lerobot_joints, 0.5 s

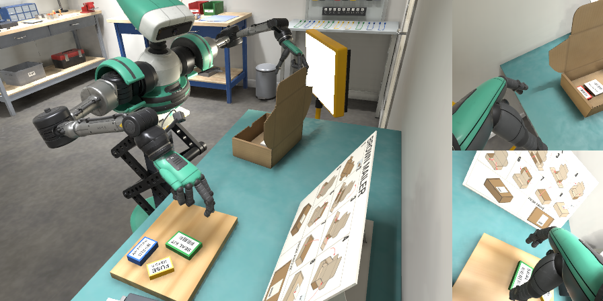R joints 90 79 -65 90 80 -67 12, 574 -470 122, 2 -1 -100, 100 -3 2, 87, tips 15 -4 124, 23 98 125, 7 98 125, -10 40 66, -22 39 59. L joints 40 93 -11 113 108 -62 27, 485 311 187, -2 -43 -90, -100 7 -1, 96, tips 15 12 123, 24 -106 124, 6 -106 125, -10 -40 66, -21 -39 60. Torso joints 188. Base. Camera 972 -897 616, -48 70 -53, 84 54 -5
{"right_j1.pos": 89.9, "right_j2.pos": 79.4, "right_j3.pos": -64.9, "right_j4.pos": 89.5, "right_j5.pos": 79.9, "right_j6.pos": -66.7, "right_j7.pos": 11.9, "right_grip.pos": 91, "right_thumb_x.pos": 15.1, "right_thumb_y.pos": -4.2, "right_thumb_z.pos": 124.3, "right_index_x.pos": 23.4, "right_index_y.pos": 97.7, "right_index_z.pos": 125.4, "right_middle_x.pos": 6.7, "right_middle_y.pos": 97.8, "right_middle_z.pos": 125.3, "right_ring_x.pos": -10.1, "right_ring_y.pos": 40.1, "right_ring_z.pos": 66.0, "right_little_x.pos": -21.8, "right_little_y.pos": 39.3, "right_little_z.pos": 59.2, "left_j1.pos": 40.0, "left_j2.pos": 93.2, "left_j3.pos": -10.8, "left_j4.pos": 113.2, "left_j5.pos": 107.6, "left_j6.pos": -61.9, "left_j7.pos": 27.1, "left_grip.pos": 100, "left_thumb_x.pos": 15.0, "left_thumb_y.pos": 12.1, "left_thumb_z.pos": 122.9, "left_index_x.pos": 23.6, "left_index_y.pos": -106.0, "left_index_z.pos": 124.2, "left_middle_x.pos": 6.2, "left_middle_y.pos": -106.1, "left_middle_z.pos": 125.3, "left_ring_x.pos": -10.0, "left_ring_y.pos": -40.1, "left_ring_z.pos": 66.1, "left_little_x.pos": -21.4, "left_little_y.pos": -39.4, "left_little_z.pos": 59.7, "t1.pos": 188.1, "forward.pos": 0.0, "left.pos": 0.0, "turn_left.pos": 0.0}

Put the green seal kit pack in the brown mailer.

{"right_j1.pos": 92.8, "right_j2.pos": 77.0, "right_j3.pos": -66.8, "right_j4.pos": 73.1, "right_j5.pos": 85.2, "right_j6.pos": -65.5, "right_j7.pos": -3.2, "right_grip.pos": 90, "right_thumb_x.pos": 15.2, "right_thumb_y.pos": -4.4, "right_thumb_z.pos": 124.2, "right_index_x.pos": 23.4, "right_index_y.pos": 97.9, "right_index_z.pos": 125.4, "right_middle_x.pos": 6.6, "right_middle_y.pos": 98.0, "right_middle_z.pos": 125.3, "right_ring_x.pos": -10.1, "right_ring_y.pos": 40.1, "right_ring_z.pos": 66.1, "right_little_x.pos": -21.6, "right_little_y.pos": 39.5, "right_little_z.pos": 59.1, "left_j1.pos": 40.2, "left_j2.pos": 93.6, "left_j3.pos": -10.9, "left_j4.pos": 113.1, "left_j5.pos": 108.0, "left_j6.pos": -61.8, "left_j7.pos": 27.0, "left_grip.pos": 100, "left_thumb_x.pos": 15.6, "left_thumb_y.pos": 12.6, "left_thumb_z.pos": 123.0, "left_index_x.pos": 23.5, "left_index_y.pos": -106.0, "left_index_z.pos": 124.3, "left_middle_x.pos": 6.3, "left_middle_y.pos": -106.3, "left_middle_z.pos": 125.3, "left_ring_x.pos": -10.0, "left_ring_y.pos": -40.1, "left_ring_z.pos": 66.0, "left_little_x.pos": -21.2, "left_little_y.pos": -39.5, "left_little_z.pos": 59.7, "t1.pos": 187.3, "forward.pos": 0.1, "left.pos": 0.0, "turn_left.pos": 0.0}
